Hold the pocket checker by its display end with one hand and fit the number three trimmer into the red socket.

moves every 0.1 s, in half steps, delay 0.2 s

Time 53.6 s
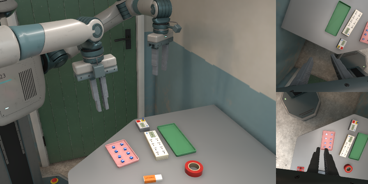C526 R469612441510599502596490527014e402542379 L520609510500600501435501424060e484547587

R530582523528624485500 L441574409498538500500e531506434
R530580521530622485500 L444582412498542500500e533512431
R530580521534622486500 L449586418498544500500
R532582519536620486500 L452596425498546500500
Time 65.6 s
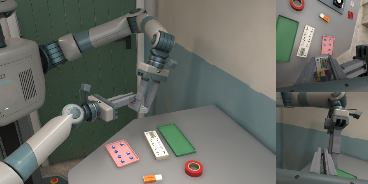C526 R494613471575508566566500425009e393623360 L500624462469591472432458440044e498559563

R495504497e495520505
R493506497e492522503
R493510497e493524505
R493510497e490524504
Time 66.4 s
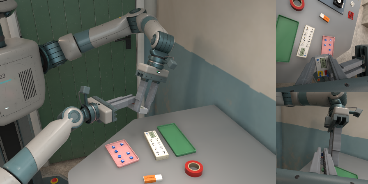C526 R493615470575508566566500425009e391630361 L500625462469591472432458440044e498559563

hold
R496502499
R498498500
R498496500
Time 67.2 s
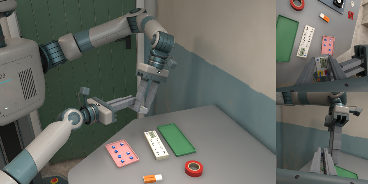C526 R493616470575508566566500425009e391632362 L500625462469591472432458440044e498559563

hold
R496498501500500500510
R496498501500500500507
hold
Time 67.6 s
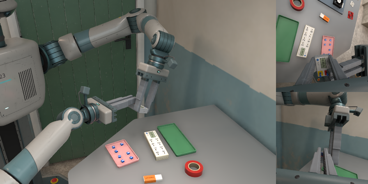C526 R493615470575508566566500425011e391631362 L500624462469591472432458440044e498559563

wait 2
R493496495
R488494490 L498498500502502500500
R474490478 L502504510505510491500
R460484466 L506516521511520482500
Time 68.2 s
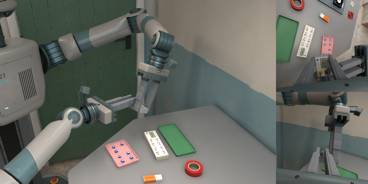C526 R493615470575509566566500425016e391631362 L500624462469591472432458440044e498559563

R447474454 L510540545518534466500
R438466450 L512566567525544457500
R438456448e442448445 L512592581528550450500e499494496
R441450451 L513610585528548452500e502506500
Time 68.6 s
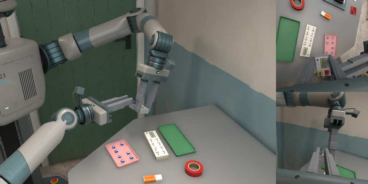C526 R487613465575509566566500425016e384629356 L501628466475595480422469446044e498557562

R452450460 L509620576522538462500e506520501
R464456470 L505620562516526475500e511536504
R479468483 L502606544e511538504
R488482492 L499584529
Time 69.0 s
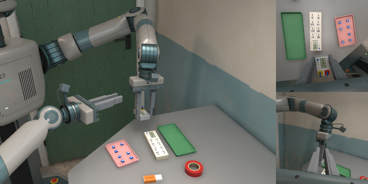C526 R479606457575508566566500425016e376621349 L503645478496600498406496465044e498559563

L497556517
L497532507500502498500
L496516503
hold
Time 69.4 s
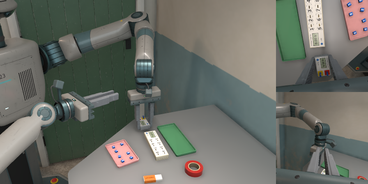C526 R477603456575509566566500425016e375618348 L504659483500600500405500469044e499564564

L498500500500500500500
hold
hold
L498500500500500500516
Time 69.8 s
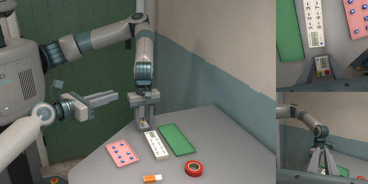C526 R477603456575508566566500425016e375618348 L504660483500600500405500469044e499564564

hold
hold
hold
L496494501
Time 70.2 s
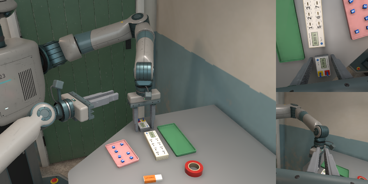C526 R477603456575508566566500425016e375618348 L504660483500600500405500469060e500565564

L498482500
L498466500
L498438500
L498414500
L498396500e483452507
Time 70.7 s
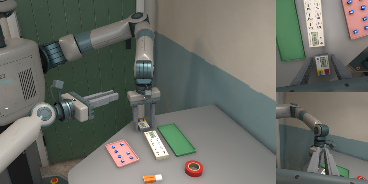C526 R477603456575508566566500425016e375618348 L504656483500600500405500470060e499563564

L496392501
L496406501
L496426501
L498454500
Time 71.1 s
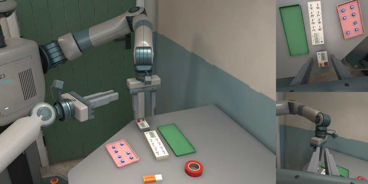C526 R477603456575508566566500425016e375618348 L503641483500600500405500470060e496556567

hold
hold
hold
hold
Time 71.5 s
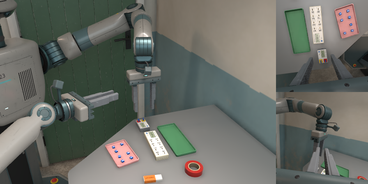C526 R477603456575508566566500425016e375618348 L503635483500600500405500469060e495554567

hold
hold
hold
hold
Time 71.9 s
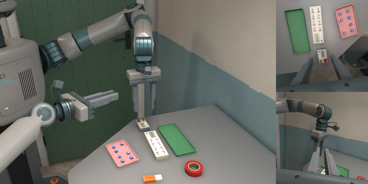C526 R477603456575508566566500425016e375618348 L503635483500600500405500469060e495554567

hold
hold
hold
hold
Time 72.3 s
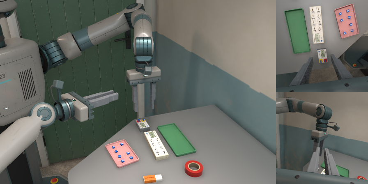C526 R477603456575508566566500425016e375618348 L503635483500600500405500469060e495554567

done
